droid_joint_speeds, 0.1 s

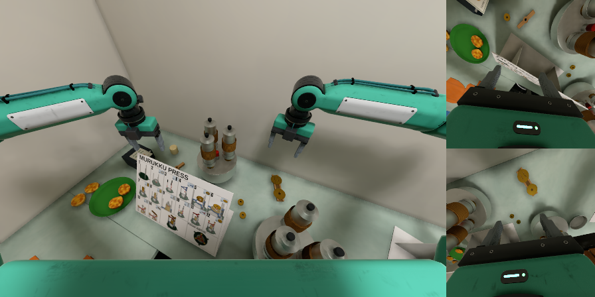R joints 101 51 -96 118 98 -89 98, 498 -217 323, -1 0 -100, -52 -86 0, 83. L joints 101 58 -96 117 97 -90 57, 510 270 320, 0 0 -100, -3 -100 0, 84. Torso joints 706. Base. Head 0 47. Camera 135 0 717, 68 0 -73, 0 -100 0

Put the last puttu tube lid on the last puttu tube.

[0.00, 0.00, 0.00, -0.01, 0.00, 0.00, 0.00, 0.24, -0.04, 0.21, 0.00, 0.06, -0.05, 0.00, -0.15, 0.23, 0.000, 0.000, 0.000, 0.00, 0.00, 0.00]
